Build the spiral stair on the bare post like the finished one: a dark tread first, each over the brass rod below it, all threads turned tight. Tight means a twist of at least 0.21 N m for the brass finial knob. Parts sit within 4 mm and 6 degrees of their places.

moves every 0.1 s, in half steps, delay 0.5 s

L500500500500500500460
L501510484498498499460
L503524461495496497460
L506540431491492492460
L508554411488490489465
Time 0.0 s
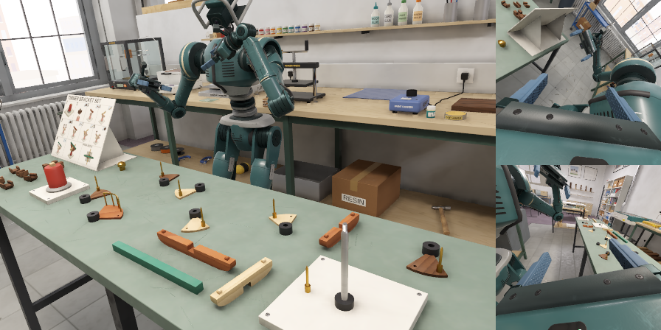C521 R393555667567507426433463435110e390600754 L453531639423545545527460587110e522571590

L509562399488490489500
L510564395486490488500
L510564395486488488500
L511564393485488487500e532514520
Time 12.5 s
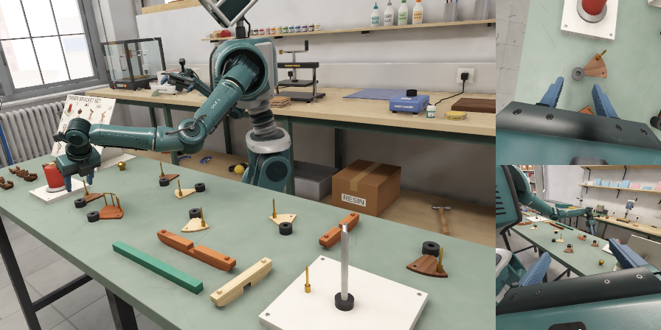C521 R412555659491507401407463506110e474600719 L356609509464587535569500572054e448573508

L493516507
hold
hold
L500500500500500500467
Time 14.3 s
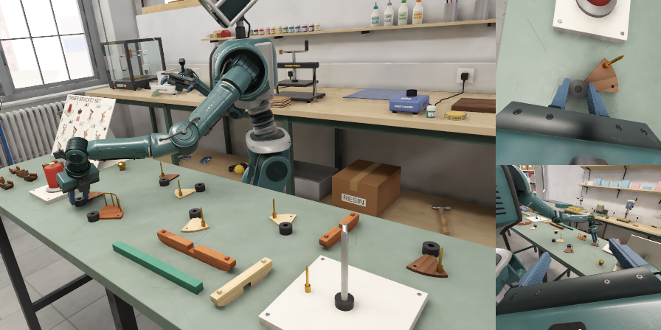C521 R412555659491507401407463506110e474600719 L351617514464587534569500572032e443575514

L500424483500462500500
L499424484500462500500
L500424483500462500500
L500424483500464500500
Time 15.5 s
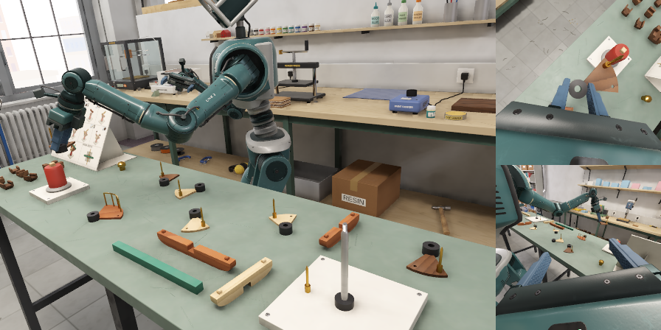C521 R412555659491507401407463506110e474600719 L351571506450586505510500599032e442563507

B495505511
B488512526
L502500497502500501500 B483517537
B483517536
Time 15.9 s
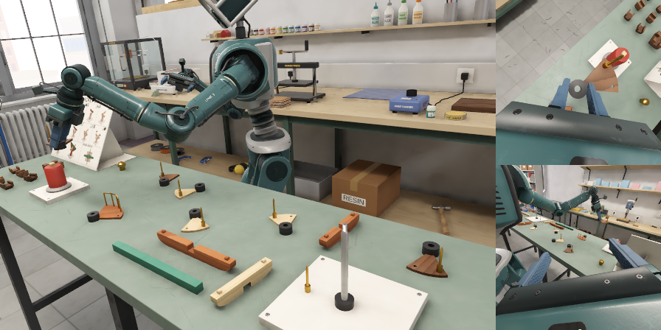C521 R412555659491507401407463506110e474600719 L351570506450587504509500600032e442563507

B489510523
B494506514
B493509518
B487516531
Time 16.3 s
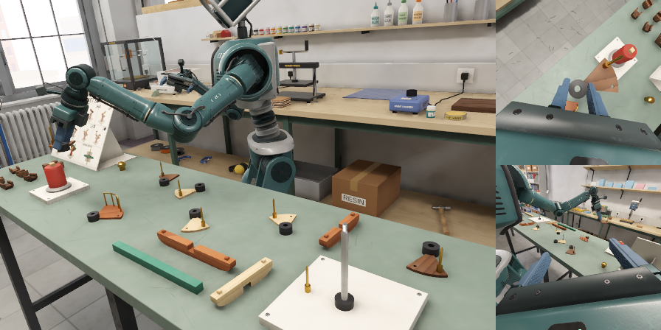C521 R414556650497507400407463500110e472600714 L362570494450587501503500600032e453563501

B485519536
B488515529
B494507515
B495506513
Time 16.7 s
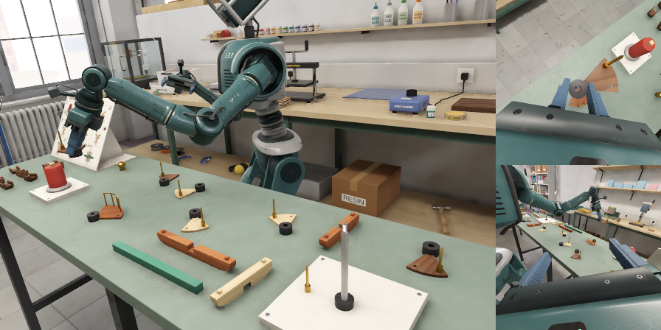C521 R416556642504507400407463494110e471600709 L374570483450587498497500600032e465563494

B492513523
B487522539
B483528548
B482528551
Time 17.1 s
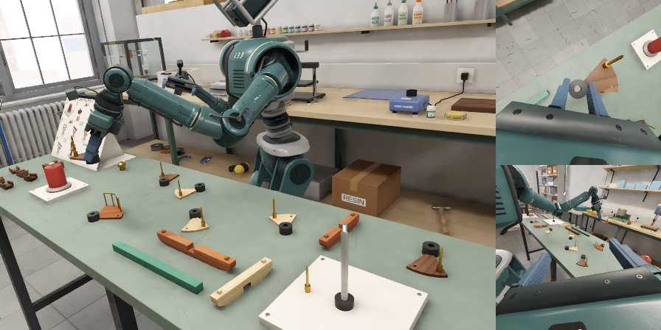C521 R422555629512507401408463486110e470600701 L393570466450586495489499599032e481563486

B484525545
B489519534
B494510517
B497505510
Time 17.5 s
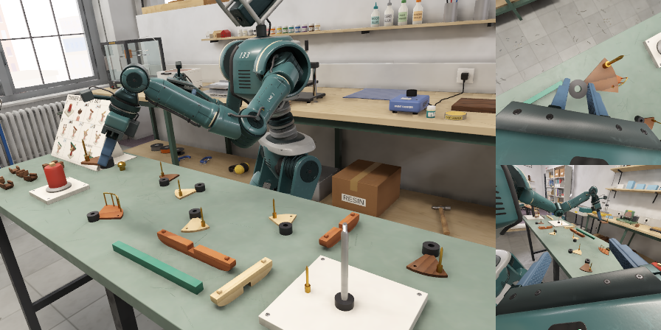C521 R426555614521507403410463478110e468600690 L413571450451586490479500598032e499563478

B497509515
B494518529
B491526542
B489529548
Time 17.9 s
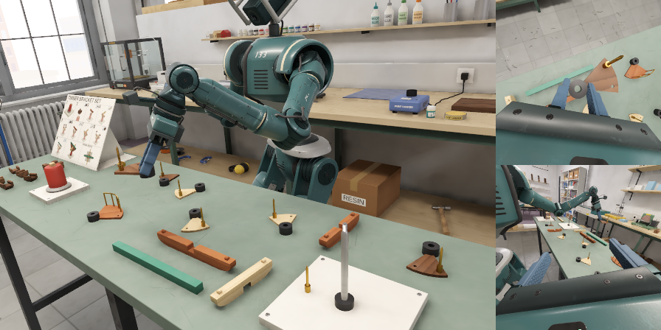C521 R434555599531507405412463469110e467600679 L437571434452586485469499595032e520563471

B489529547
B490525540
B493518530
B497509516
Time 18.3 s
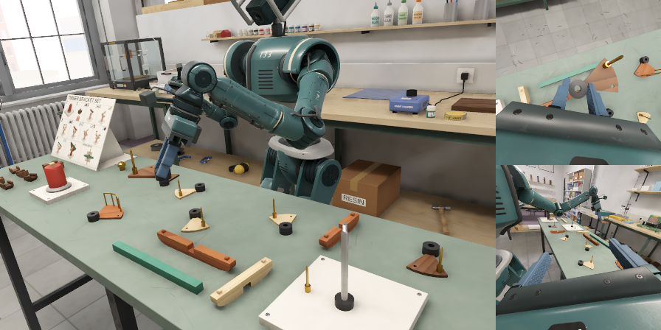C521 R438556588538507408415463462110e466600670 L454571424453586481462500593032e534563467

B499505509
B499510515
B497518528
B496526540
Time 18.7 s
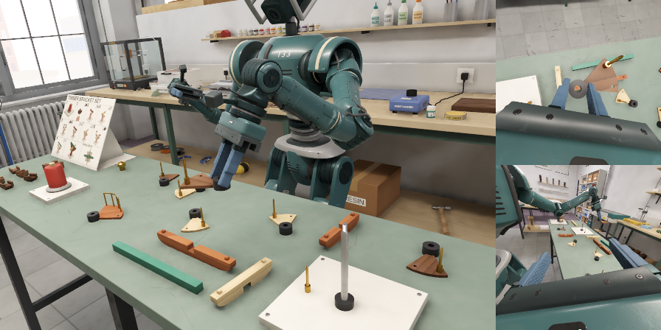C521 R449555570548507413420463453110e466600655 L484571409455586476452499588032e558563461

B495530546
B495530546
B496527540
B497520530
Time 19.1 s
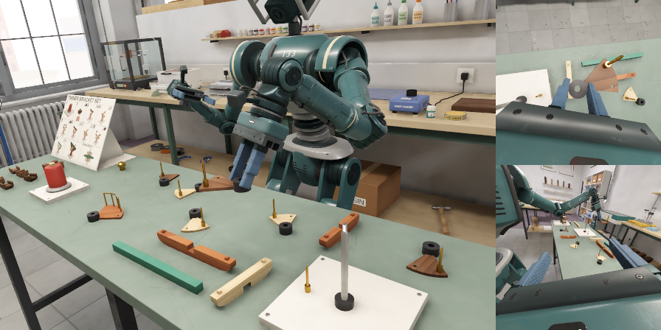C521 R452556564552507415422463449110e466600649 L494570404457586474448500585032e567563459

B499511517
hold
hold
hold
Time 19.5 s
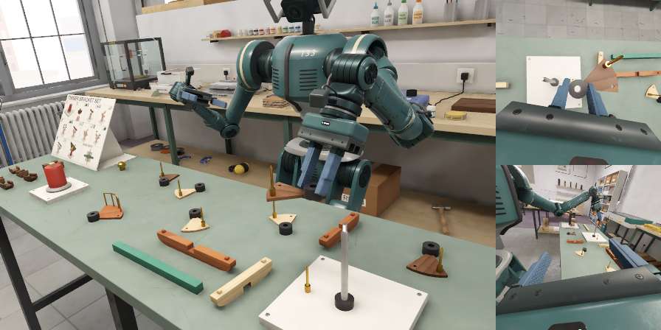C521 R466555544563507423430463439110e468600631 L528570391460586469437499578032e592563456

hold
hold
hold
hold
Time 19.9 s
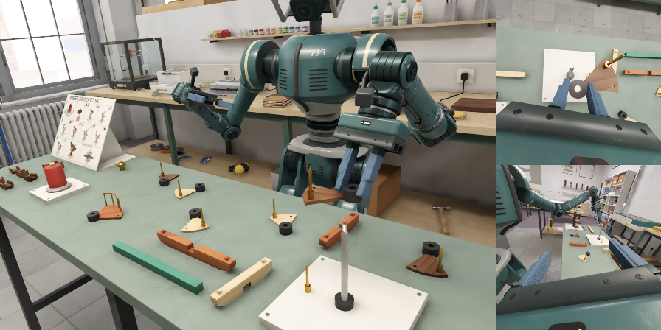C521 R469555540565507424431463437110e469600626 L535570389462586467435500576032e598563455

hold
hold
hold
hold
hold
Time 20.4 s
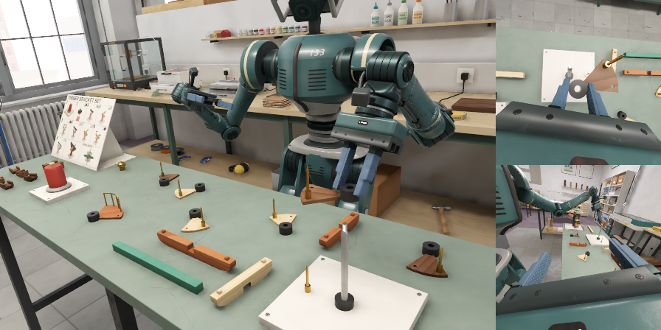C521 R469555540565507424431463437110e469600626 L536570389462586467435500576032e598563455

L493502485
L486504471
L479508456501500498500
L479510449
L483510459
L489514473498498499500
L495522489
L498528496
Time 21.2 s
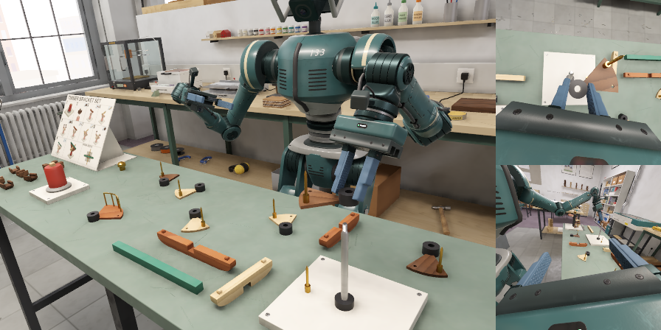C521 R469555540565507424431463437110e469600626 L533571384462587468435499576032e594560454

L500536500
L500540500
L502556501
L500570500
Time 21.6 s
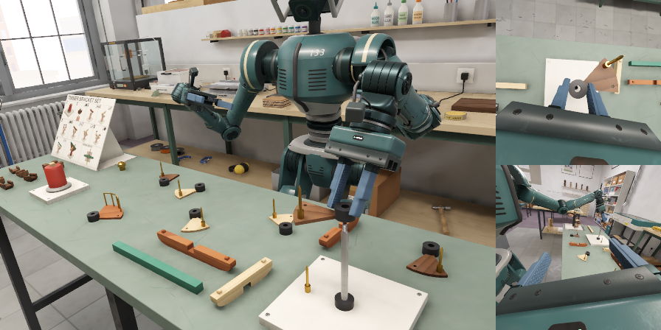C521 R469555540565507424431463437110e469600626 L531575378463587468434500576032e589557453

L500586500
L500590500e502542518
L500578500
L500560500
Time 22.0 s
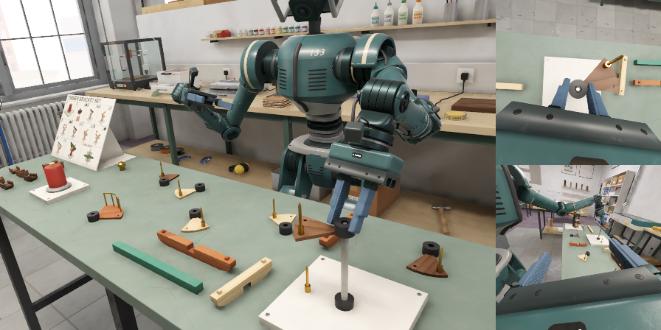C521 R469555540565507424431463437110e469600626 L531583378463587467434500575032e590561455

L500554500
L500556500
L500548500
L499534502
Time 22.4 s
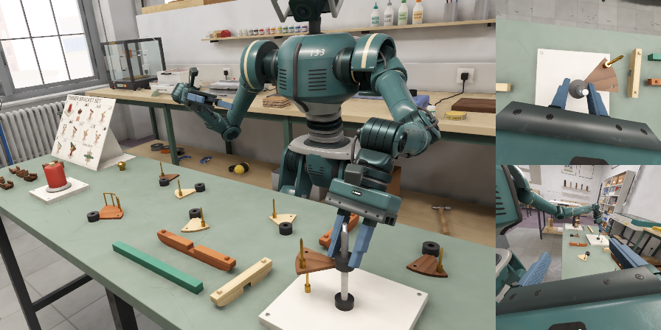C521 R469555540565507424431463437110e469600626 L531601378463587468434500576032e591569458

L499518502
L500506500500500500518
hold
hold
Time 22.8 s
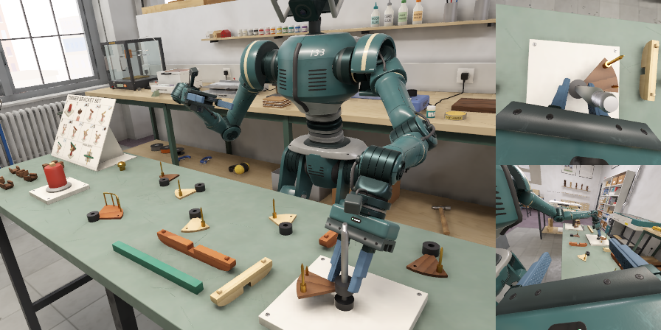C521 R469555540565507424431463437110e469600626 L531612378463587468434500576032e590572459

L500498500
hold
hold
hold
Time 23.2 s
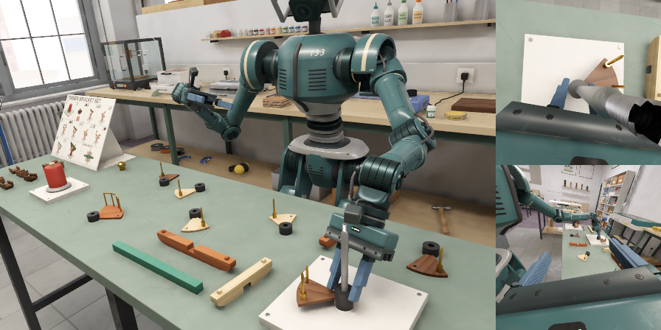C521 R469555540565507424431463437110e469600626 L531614378463587467434500576043e590573460

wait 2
L510476510500500500504
L521450519
L533422533500502500500
L535414544500508500500
L522430559500520500500e550500505
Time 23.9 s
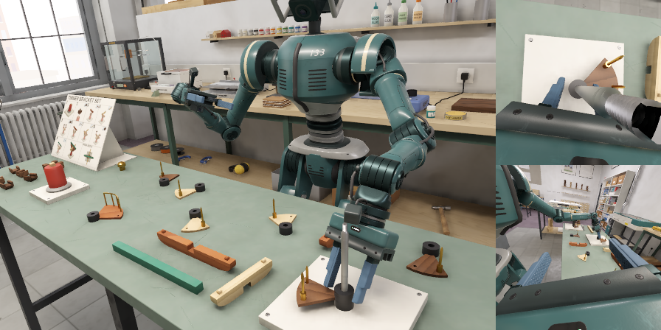C521 R469555540565507424431463437110e469600626 L531614378463587467434500575050e590573460

L503460573502532501500
L486488576503540499500
L480502574503542499500
L477510572500542500500
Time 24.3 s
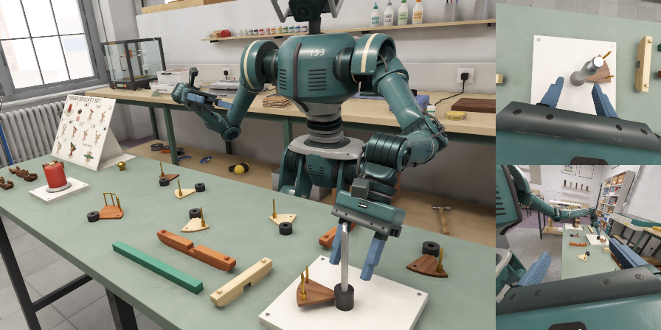C521 R469555540565507424431463437110e469600626 L537598385462587468437501578054e601572460

L478510570500542500500
L476510569500542500500
L476510569503542499500
L478512570503542499500e497514508
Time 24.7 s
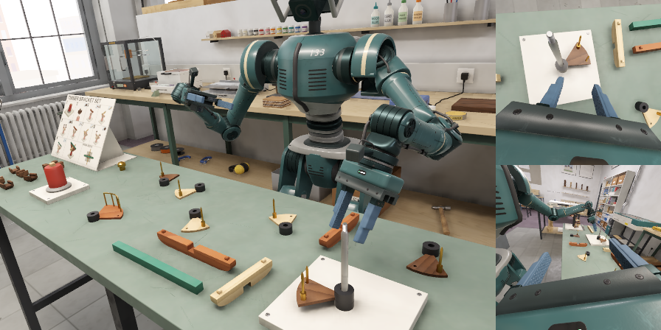C521 R469555540565507424431463437110e469600626 L534595401455587480461500592054e607574462

L478510570500542500500e494514508
L479510568500540500500
L481510570500540500500
L481510570500540500500
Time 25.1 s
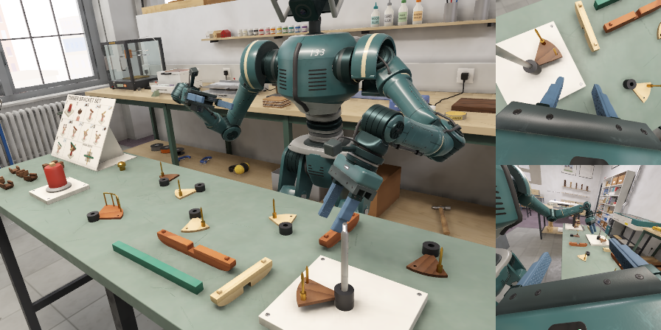C521 R469555540565507424431463437110e469600626 L530597413452587493486500599054e609576463

L479508568500542500500
L480508567503542499500
L482510565503540499500
L486508551500532500500
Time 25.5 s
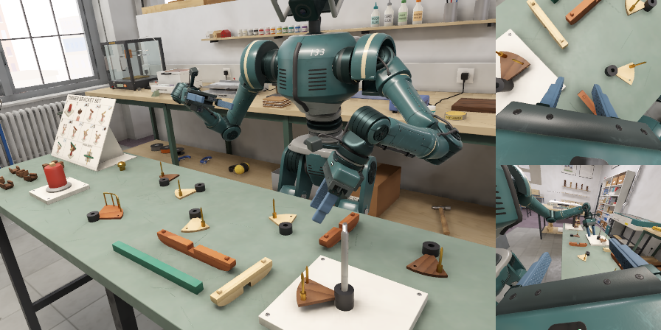C521 R469555540565507424431463437110e469600626 L526599427452587507515500599054e609579465

L491504538500522500500
L495502521500512500500
hold
hold
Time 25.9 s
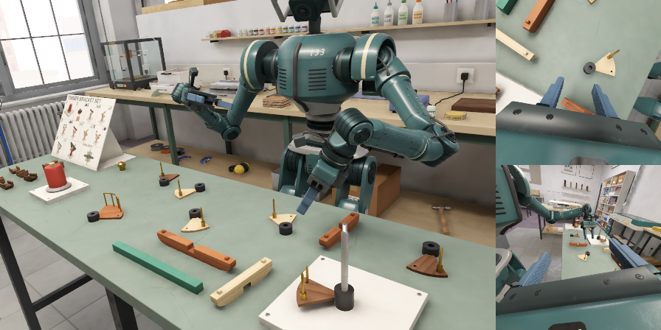C521 R469555540565507424431463437110e469600626 L521601441456587521543500590054e606580465

hold
hold
L492520504
L480540511500498500500
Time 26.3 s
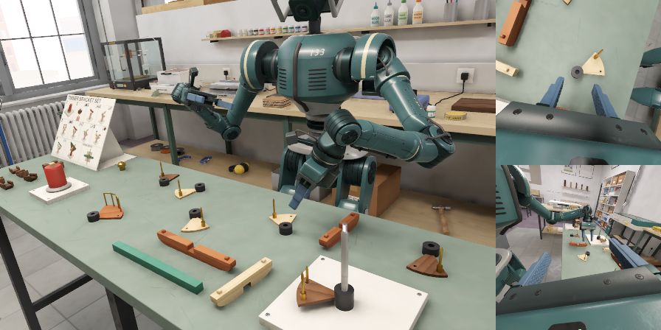C521 R469555540565507424431463437110e469600626 L520602447459587526553500585054e605580465

L471562517e482530519
L467568519
L471562517
L478548511
L483536510
L487528508
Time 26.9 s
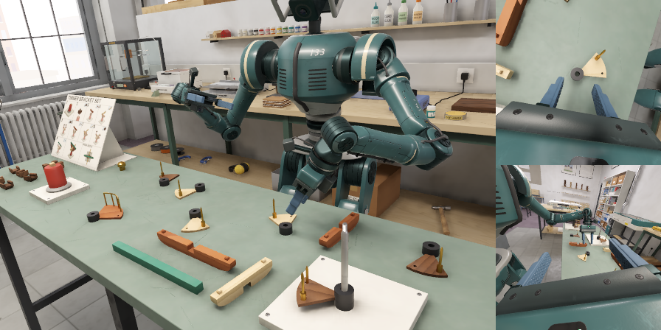C521 R469555540565507424431463437110e469600626 L517609448459587526552500585054e603584467

L492516504
hold
hold
L500498500500498500467
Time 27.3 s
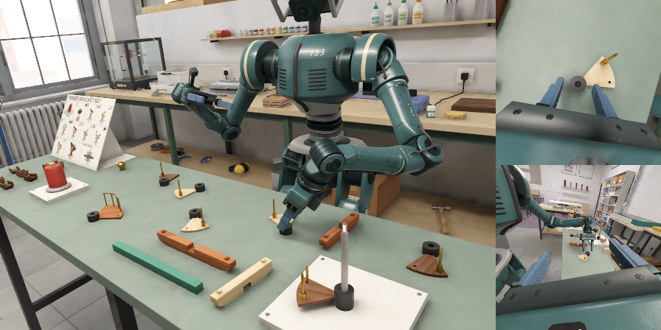C521 R469555540565507424431463437110e469600626 L511621451459587526552500585054e600588470

hold
hold
hold
hold
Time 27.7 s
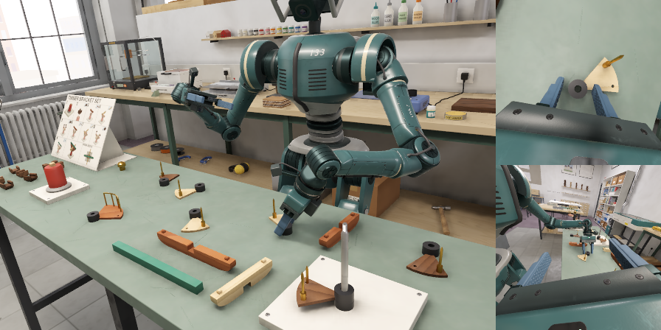C521 R469555540565507424431463437110e469600626 L511622452459587525552500585054e599588471

hold
hold
hold
L500474500
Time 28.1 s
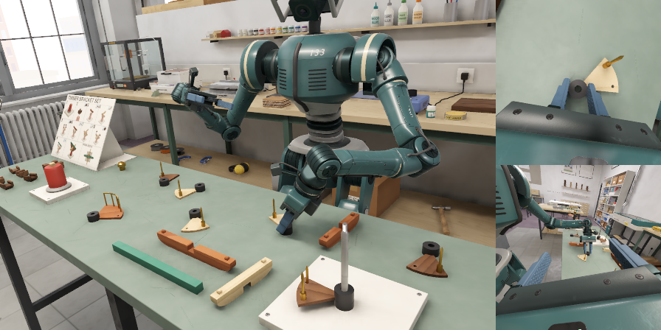C521 R469555540565507424431463437110e469600626 L511622452458587525551500586032e599589471

L499448497
L501432484500488500500
L506436470500474500500
L509448460500466500500e506488492
L509462452500462500500e503494495
L509470452500462500500
L509470452500460500500
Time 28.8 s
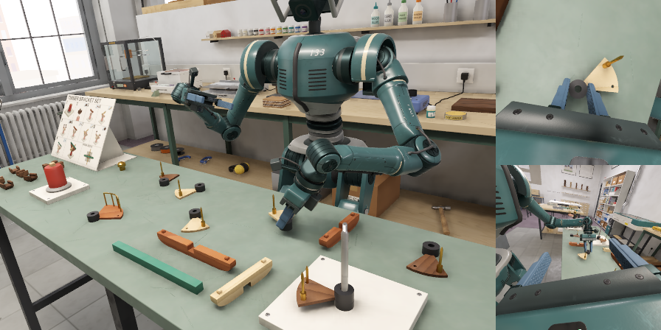C521 R469555540565507424431463437110e469600626 L511615451458587525551500586032e599586469

L509470452500460500500
L509470452500460500500
L510472451500462500500
L510472451498462499500
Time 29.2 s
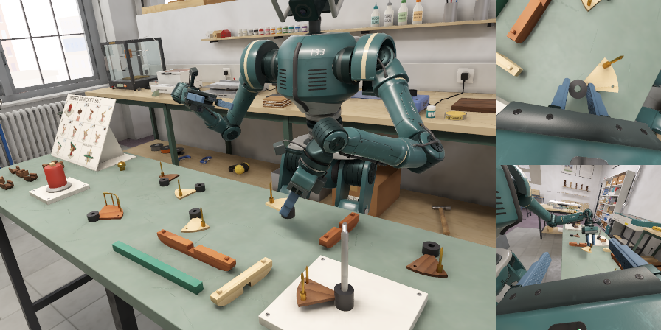C521 R469556540565507424431463437110e469600626 L512605443453587514528500596032e601584467

L511472452498460499500
L510470454500460500500
L510470454500462500500
L510470454500462500500
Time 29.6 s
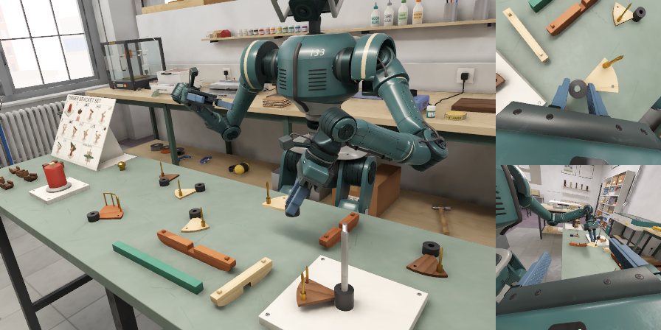C521 R469555540565507424431463437110e469600626 L515598432451587498496500600032e601582466

L513472453500460500500e483492493
L513470453500460500500
L512470455500462500500
L513470453498462499500
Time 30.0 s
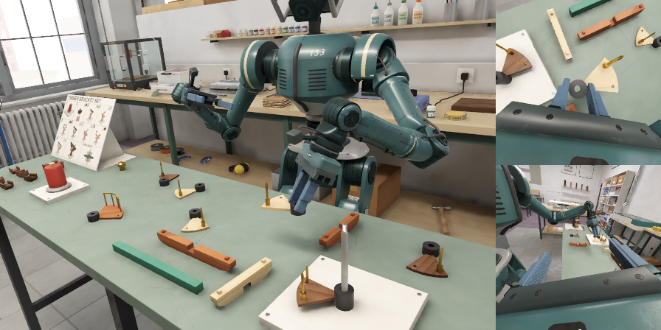C521 R469555540565507424431463437110e469600626 L517593423454587486472500596032e600579463

L513472453498460499500
L512472455500460500500
L512470455500462500500e487468484
L513470453500462500500e491462482
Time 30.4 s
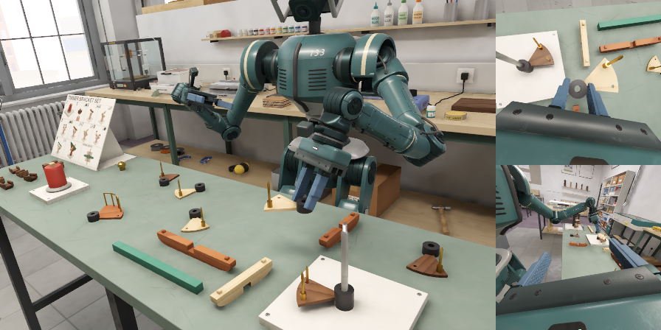C521 R469555540565507424431463437110e469600626 L519587413459587474446500584032e596576461

L515470454500462500500e494456481
L514472456500460500500e490458483
L514470456497460501500e487456484
L514472459498464499500e483458486
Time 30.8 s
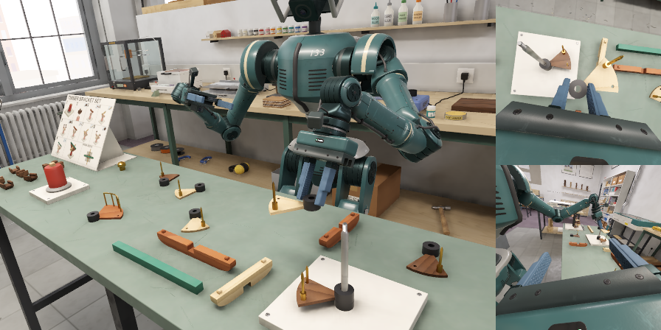C521 R469555540565507424431463437110e469600626 L522581404469588464425500566032e592571459

L512476465500472500500e486462488
L507484476500480500500e489472492
L504492488500488500500e498482496
Le502488497
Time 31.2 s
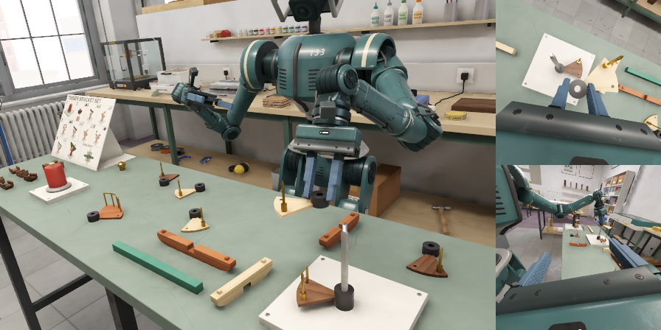C521 R469555540565507424431463437110e469600626 L525575394480588456409500542032e590562455

hold
hold
hold
hold
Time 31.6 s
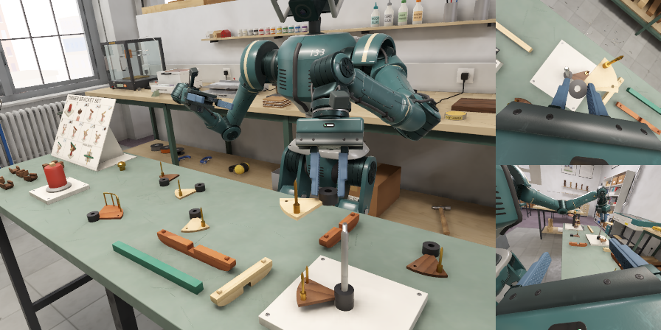C521 R469555540565507424431463437110e469600626 L527570388489587453403501524032e588556453

hold
L510502475
L519506452
L523512446
L518518457497498501500
L510522475
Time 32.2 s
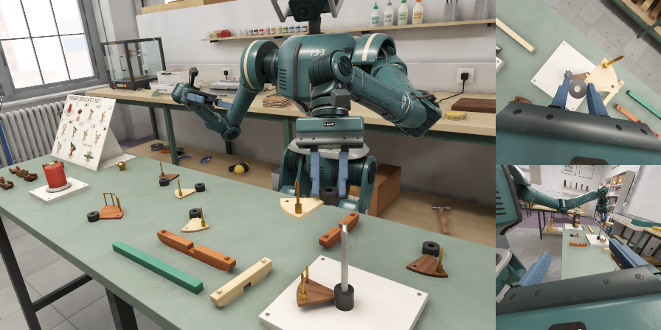C521 R469555540565507424431463437110e469600626 L527570388489587453403501523032e588555453

L503526492
L500532500
L500538500
L500548500
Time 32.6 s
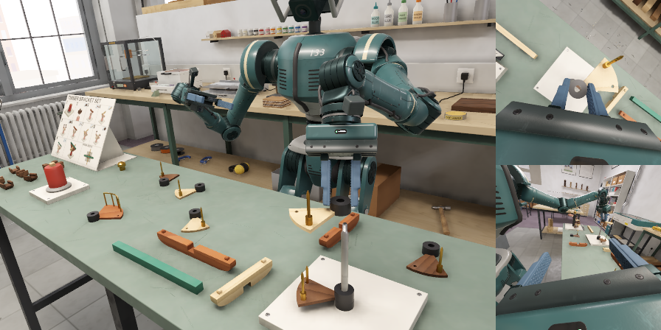C521 R469555540565507424431463437110e469600626 L531573378489587453403501523032e588553452

L500560500
L500572500
L500576500
L499566502
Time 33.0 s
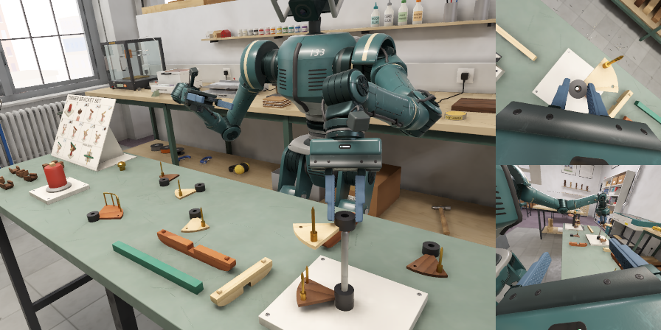C521 R469555540565507424431463437110e469600626 L532579377490587452403501523032e589556453

L499552502
L499548502
L500552500502500501500
L500546500
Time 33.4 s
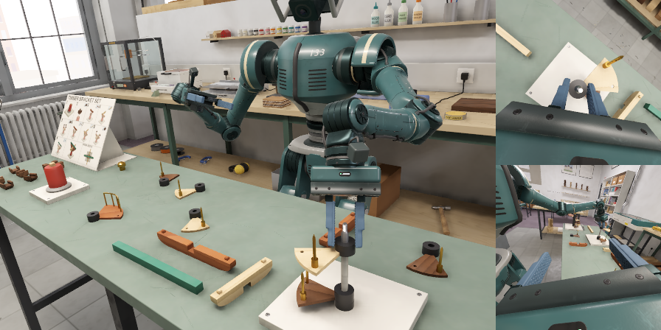C521 R469555540565507424431463437110e469600626 L532593377490587452403501522032e590562455

L500532500
L500514500
L500504500500500500518
hold
